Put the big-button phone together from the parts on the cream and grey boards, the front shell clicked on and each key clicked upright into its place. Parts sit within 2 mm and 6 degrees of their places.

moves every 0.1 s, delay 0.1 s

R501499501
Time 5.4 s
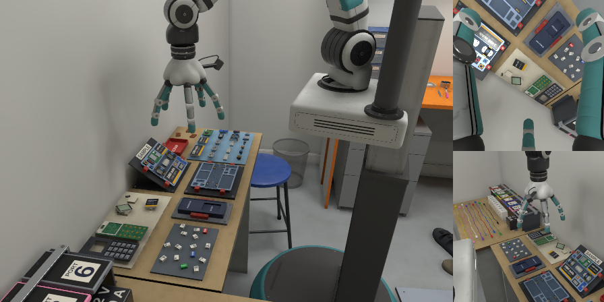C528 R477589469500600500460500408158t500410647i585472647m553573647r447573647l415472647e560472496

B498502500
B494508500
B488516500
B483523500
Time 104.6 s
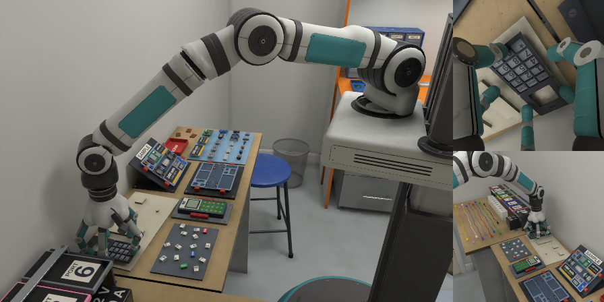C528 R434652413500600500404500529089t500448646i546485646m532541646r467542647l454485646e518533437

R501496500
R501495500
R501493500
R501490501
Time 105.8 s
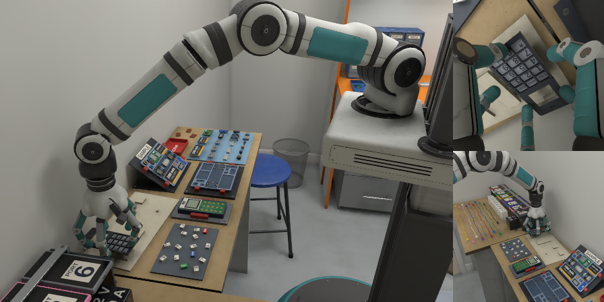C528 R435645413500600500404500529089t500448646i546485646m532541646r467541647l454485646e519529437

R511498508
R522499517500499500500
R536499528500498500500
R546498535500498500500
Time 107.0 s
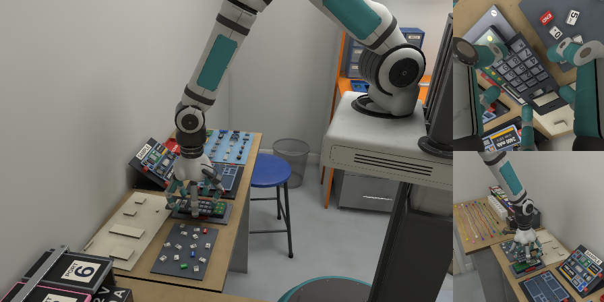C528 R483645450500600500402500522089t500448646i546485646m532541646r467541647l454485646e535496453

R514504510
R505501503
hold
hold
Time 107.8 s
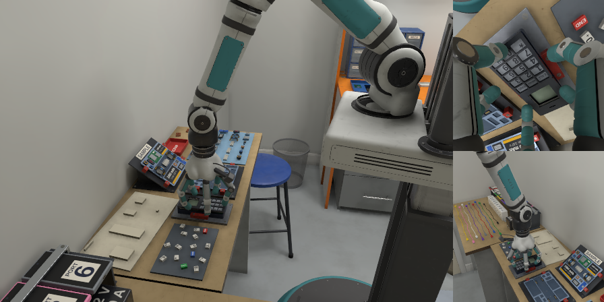C528 R488648454501600501402501520088t500448646i546485646m532541646r467541647l454485646e536495456

Rt500499500i503499500m498500500r502500500l497499500
Rt500495501i508498501m501505501r500505500l492498501
Rt500492501i511497501m503508501r497508500l489497501
Rt500492500m503508500r497508500
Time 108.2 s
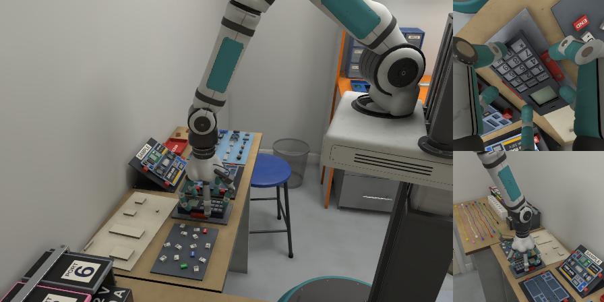C528 R489649454501600501402501520095t500444647i553483647m533544647r467544647l447483647e535495456

Rt500494500i505498500m503507500r497506500l495498500
Rt500498500r499503500
Rm501501500r500501500
hold
Rm500499500r500499500
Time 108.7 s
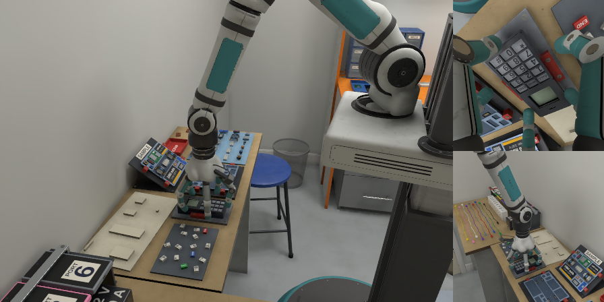C528 R488649454501600501402501520106t500439647i557481647m536550647r464550647l443481647e535496456

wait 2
R501496501
R498493501500500501500
R483492504500500504500
R466494507501500508500
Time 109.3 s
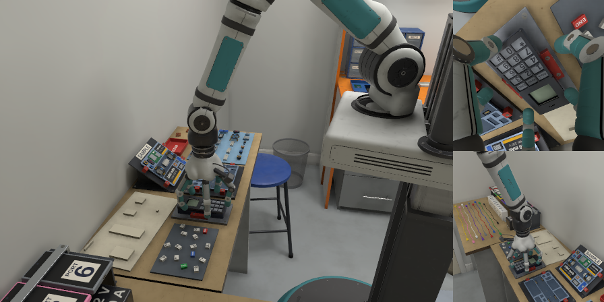C528 R488647454500600501402500520106t500439647i557481647m536549647r464549647l443481647e536495456

R459495509501500509500
R462497508501500509500
R477508506501500506500
R493518502
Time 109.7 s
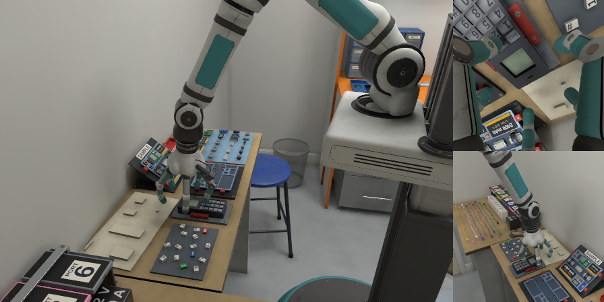C528 R470646458487599502403487520106t500439647i557481647m536549647r464549647l443481647e533499458

R501516500
R501512501t500501501
R500501501
R503490501t500499502
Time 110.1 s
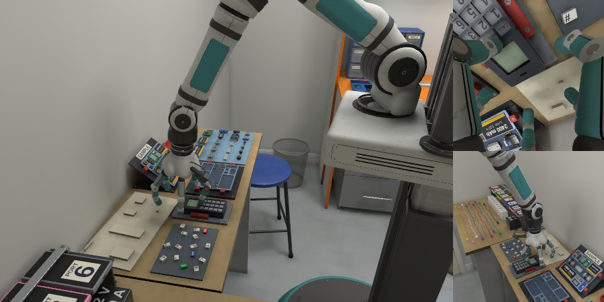C528 R470648458491600502402490520105t500440645i557481647m536549647r464549647l443481647e532500458

R519489497501500501500t500500502
R538493494499500495500t500500501
R545498492499500492500
R541500493499501492500t500500499
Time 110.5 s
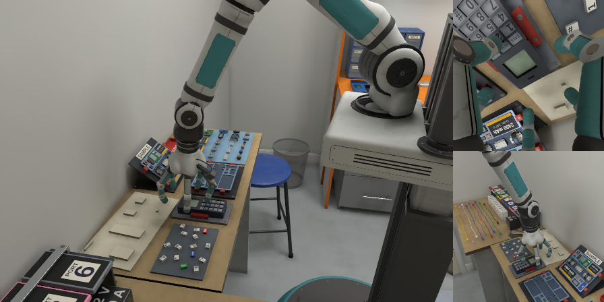C528 R477645456493600502402493520106t500439647i557481647m536549647r464549647l443481647e535495457

R526500496
R510499499499500498500
hold
hold
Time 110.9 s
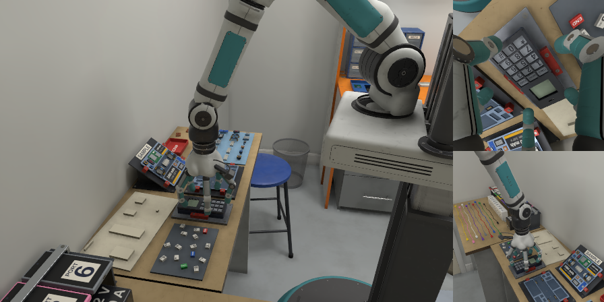C528 R489645454500600501402500520105t500439646i557481647m536549647r464549647l443481647e538493456

R482499504501500504500
R464499507501500508500
R458499509501500510500
R462502509501500509500
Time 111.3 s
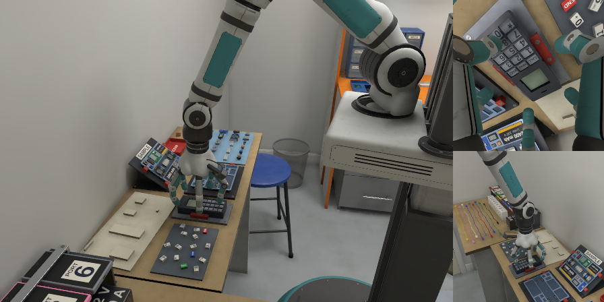C528 R478645456493600501402493520105t500439646i557481647m536549647r464549647l443481647e535496457

R477513505501500506500
R492524502
R500519500
R501515500t500501502
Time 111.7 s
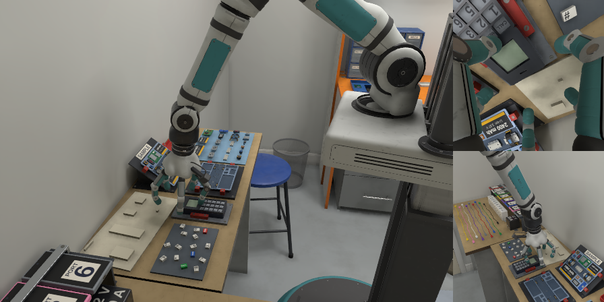C528 R470648458489599502403488520106t500439645i557481647m536549647r464549647l443481647e531500458

R500501501t500500503
R503488501
R519485497501501501500t500500503
R537488494500500496500t500500501
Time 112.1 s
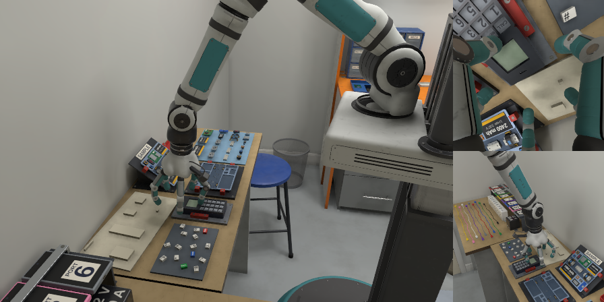C528 R470647458490599502403489520105t500439647i557481647m536549647r464549647l443481647e532499458

R545493493499500493500t500500499
R542495493499500492500
R526497495499500495500
hold
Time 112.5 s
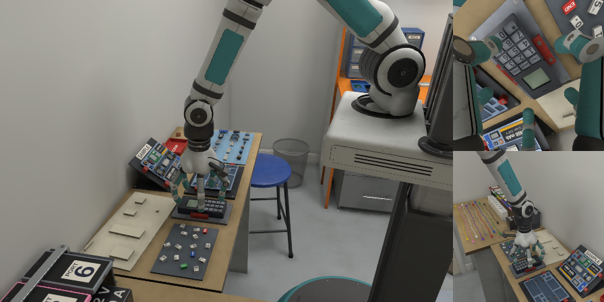C528 R486643455499600501402498520105t500440647i557481647m536549647r464549647l443481647e538492456

hold
hold
R501499501l499500500
Rt500495501i509497500m502503501r498504501l492497501
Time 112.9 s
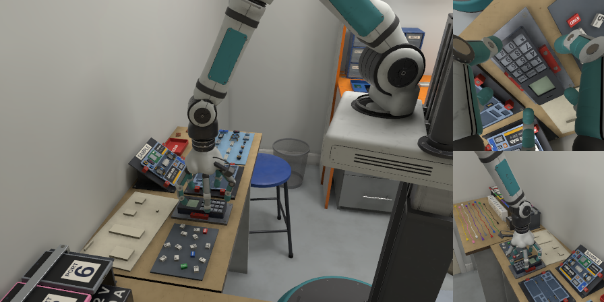C528 R488643454500600501402500520105t500440646i557481647m536549647r464549647l443481647e539492456

Rt500486502i522493499m508511502r492511502l476492499
Rt500480502i544486490m513519501r486519501l461487493
Rt500478500i540487487m514519499r486519499l457486484
Rt500485498i529491486m509513498l474492488
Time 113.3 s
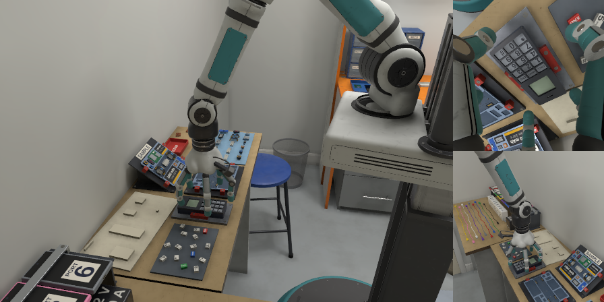C528 R488643454500600501402500520141t500422649i590471644m546564649r454564649l412471645e539492456

Rt500491498i515495489l487496491
Rt500497499i508497493l491497493
Ri505498496
R501499500t500503500m499499500r500499500
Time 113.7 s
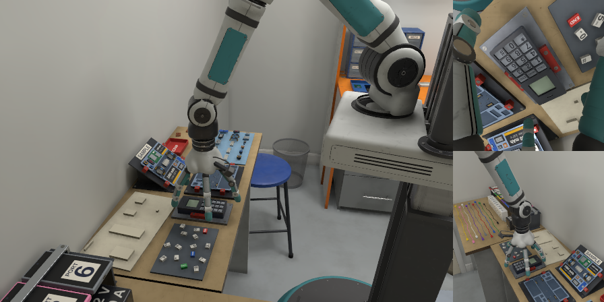C528 R488643454500600501402500520158t500410647i611464630m553572647r448572647l390464631e539492456

R501499497500499500500t500506500m497496500r503496500
R500499493500498500500t500509500m495494500r505494500
R499499490500497500500t500510499m494492499r506492499
R498499487500497500500t500509499m494492499r506492499
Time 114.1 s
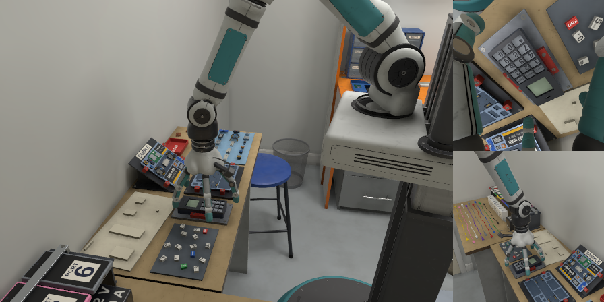C528 R488643453500600501402500519152t500416647i613463629m549568647r451568647l387463629e539492455

R498500484500496500500t500507500m494492500r506492500
R498500481500495500500t500506500m494492500r506492500
R498499479499494500500t500505500m494491500r506491500
R497499477499494500500t500506500m494491500r506491500
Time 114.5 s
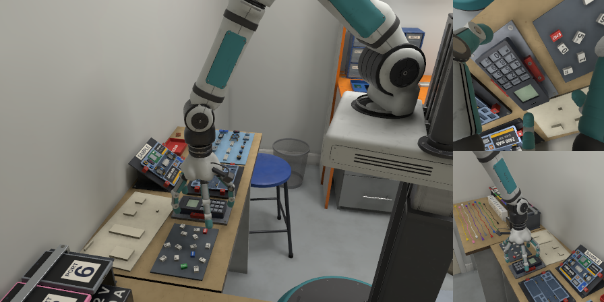C528 R486643444500600501401500511125t500428647i613463629m541557647r459556647l387463629e538493450

R497499476500494500500t500507500m493491500r506491500
R496499476500494500500t500508500m493491500r507491500
R496499477499493500500t500508500m493490500r507491500
R497499477499493500500t500508500m493490500r507490500
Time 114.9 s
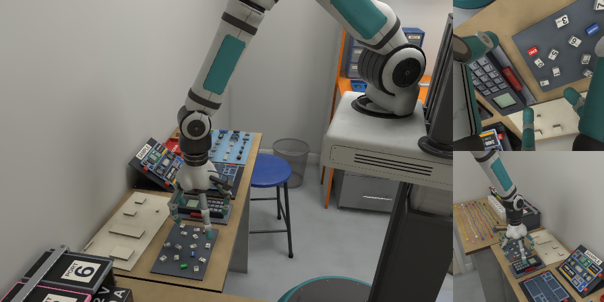C528 R484643434501600501400501502101t500437647i613463629m533546647r467546647l387463629e538495445

R497499477500494500500t500508500m493490498r507490498
R497499477500494500500t500508500m493491494r507490494
R496499477499494501500t500509500m493491491r507491491
R496499476499494501500t500510500m494491489r506492489
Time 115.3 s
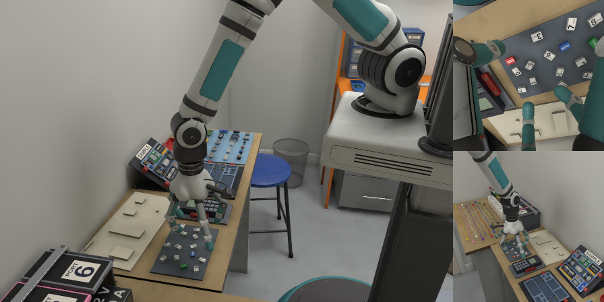C528 R482643424501600501400501493074t500447647i613463629m524533643r476533643l387463629e537496440

R497499476500494500500t500511496m494492491r506492491
R497499477500493500500t500511492m494492495r506492495
R496498477500493500500t500511489m494491498r506491498
R496499477499494500500t500510490m494491500r506491500
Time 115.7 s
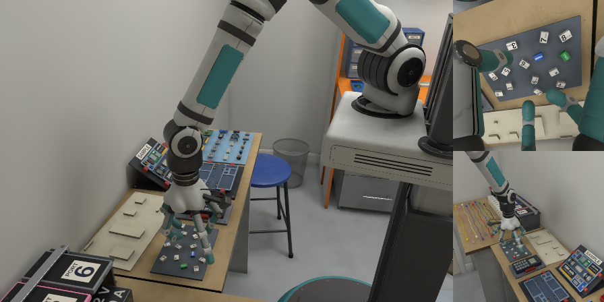C528 R480643415500600501401501484051t500459643i613463629m517524633r482524633l387463629e537498436

R497501478499494500500t500510494m497496500r503496500
R498502480500495500500t500509498m497496500r503496500
R498504483500496501500t500507499r503497499
R499507488499496501500t500506500m498497500
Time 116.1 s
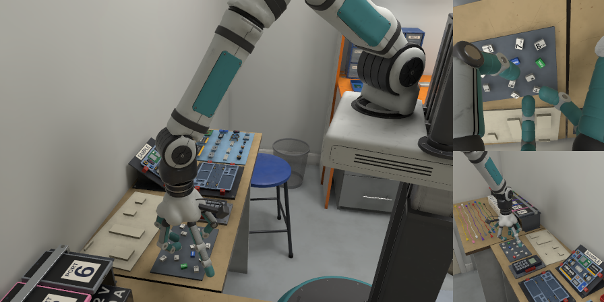C528 R478644404501600501403501475029t500474633i613463629m512516633r488516633l387463629e536502430

R499508493t500505500
R501508497500499500500t500506500r500499500
R501504499t500501499m499499499r500499500
Rt500502498i497501502m498498498r501498499l503501503
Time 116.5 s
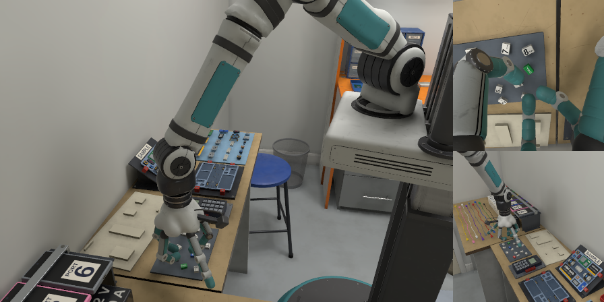C528 R478648401500600500404500472020t500480633i613463629m510514633r490514632l387463629e535505428

R501499501t500501500i500501500m500500499r500500501l500500499
Rt500503499i498501501m499499499r501499499l501500501
R501501501i496501504r501499499l503501503
R501509501t500501500i501499499m501501501r500501500l497499497
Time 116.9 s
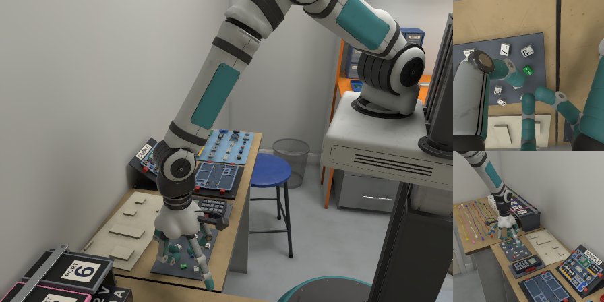C528 R477648401500600500404500472018t500482632i611464630m509513632r490514632l389464631e535505428

R501517501t500500501r499501501l497499497
R501518501
R501514501
R501508500i503499498
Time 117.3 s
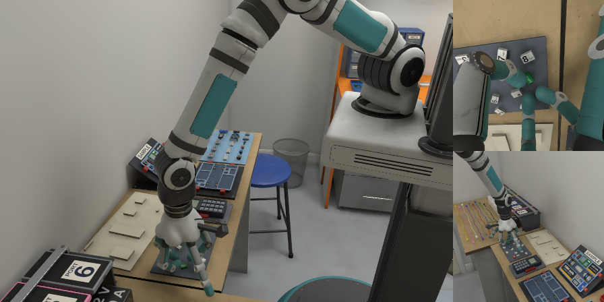C528 R477655401500600500404500472019t500483632i609464632m510514632r490514632l389464631e532510427

R502504500
Ri503499497
R501500501
Rt500502500m499499500r501499500
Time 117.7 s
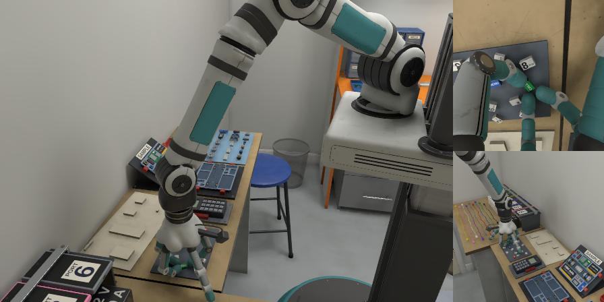C528 R478657401500600500404500472019t500483632i611464630m510514632r490514633l389464631e531511427

Rt500505500m497496500r503496500
hold
Rt500505500m497496500r503496500
Rt500501499m500499499r500500499
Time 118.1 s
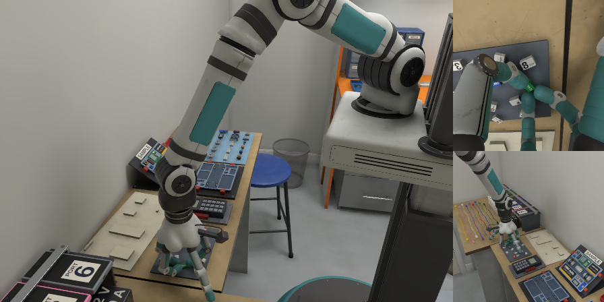C528 R477657401500600500404500472012t500486633i612463629m508512633r492511633l389464631e531511427

Rt500502498i497501502m499498498r501498498l500500499
Ri494502505l502501502
R501496500t500502499i494502505l503501502
R502492500m498498499r502498499l502501502
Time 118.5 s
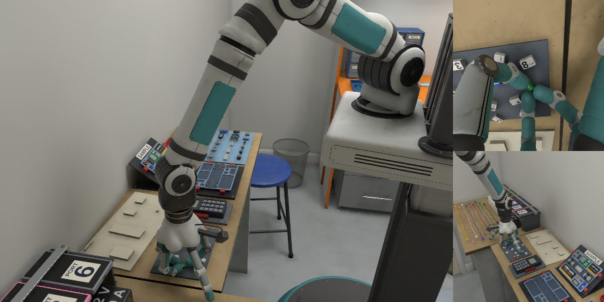C528 R477657401500600500404500472011t500487632i609464632m508511633r492511632l391464633e531511427

R501486500t500503498i495502504
R501483501i495502504l504501503
R501487501i495502504l502501501
hold
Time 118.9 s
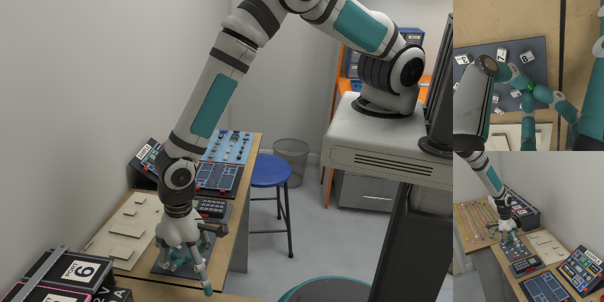C528 R477651401500600500404500472011t500487633i603467637m508511633r492511633l395466636e533507428

Rm498498498l503501502
Ri498500501l505501503
R502498502500499500500
R503495509500495500500
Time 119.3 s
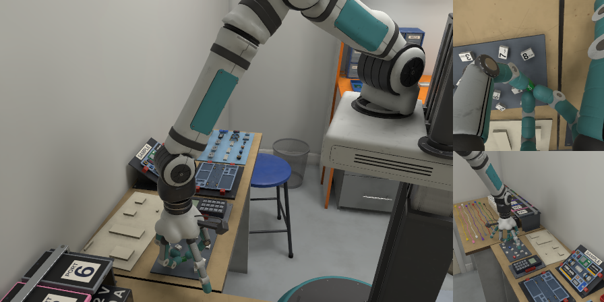C528 R477651401500600500404500472011t500487633i600467639m508511633r492511633l399467638e534507428

R504493519500489500500
R505494531500481500500
R507497541500474500500
R508498546500471500500
